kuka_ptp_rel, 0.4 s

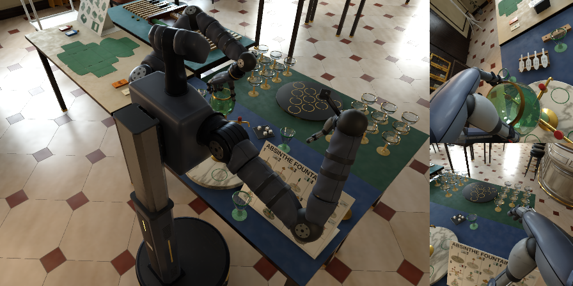R joints -2 69 60 120 107 -104 38, 329 -391 521, 0 50 -87, 100 0 0, 96, tips 15 -33 110, 21 126 110, 4 127 111, -13 127 107, -30 122 87. L joints 119 13 -102 112 127 -111 -159, 343 79 407, 0 0 -100, 28 -96 0, 95, tips 13 8 124, 24 -102 126, 6 -103 125, -10 -43 57, -22 -42 51. Torso joints 777. Base. Camera -445 -698 1193, 50 52 -70, 73 -68 2

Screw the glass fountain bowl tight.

R: PTP_REL {A1 0.03, A2 -0.03, A3 0.09, A4 0.06, A5 0.04, A6 -0.08, A7 0.06}
L: PTP_REL {A1 1.16, A2 5.46, A3 -6.59, A4 -6.36, A5 15.57, A6 10.55, A7 27.52}
L: GRIP(95.6)
L: SET_thumb({thumb_x 1.0, thumb_y 0.7, thumb_z 0.0})
L: SET_index({index_x -0.9, index_y -0.5, index_z -0.2})
L: SET_ring({ring_x 0.1, ring_y 1.6, ring_z 5.8})
L: SET_little({little_x 0.8, little_y 2.0, little_z 4.3})
